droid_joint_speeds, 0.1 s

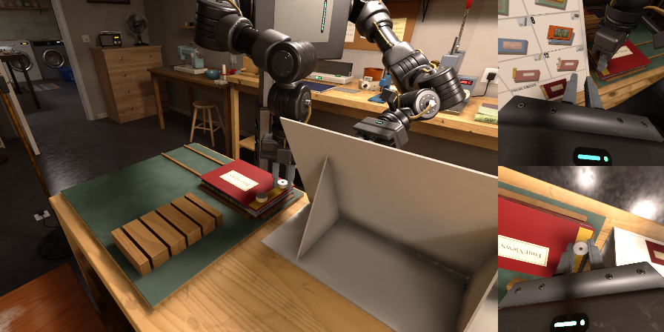R joints 82 16 -101 59 -75 0 158, 619 -202 55, -1 0 -100, 40 92 0, 24. L joints 56 5 -40 52 -60 -4 -163, 665 -68 135, 20 -86 -48, -98 -14 -15, 15. Torso joints 834. Base. Camera 1156 -391 413, -86 17 -48, 19 98 0

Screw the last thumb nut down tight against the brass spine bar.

[0.00, 0.01, 0.00, 0.00, 0.00, 0.00, 0.01, 0.69, 0.00, 0.00, 0.00, 0.00, 0.00, 0.00, 0.00, 0.87, 0.000, 0.000, 0.000, 0.00]
